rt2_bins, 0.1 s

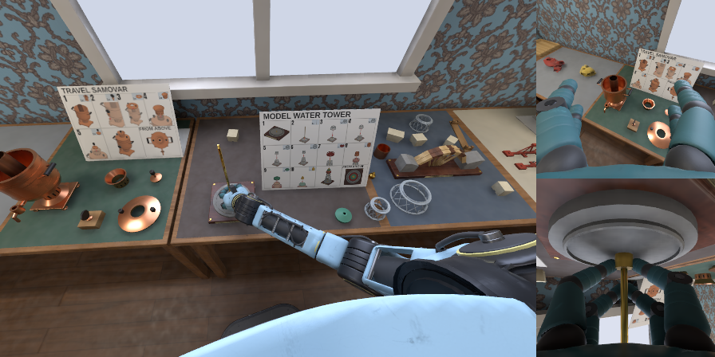R 561 -17 55, 74 19 -64, -25 97 0, 14, tips 18 -17 130, 19 13 130, -19 3 131, -19 -6 130. L 471 501 508, 91 16 -38, 17 -98 0, 112, tips 19 66 131, 19 -66 131, -19 -66 131, -19 66 131. Base. Head -18 54. Camera 124 -20 722, 56 -18 -81, -31 -95 0

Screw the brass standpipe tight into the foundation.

0 128 128 128 128 128 128 255 128 128 128 128 128 128 128 128 128 128 128 128 128 128 128 128 128 128 0 128 128 128 128 128 128 128 128 128 128 128 128 128 128 128 128 128
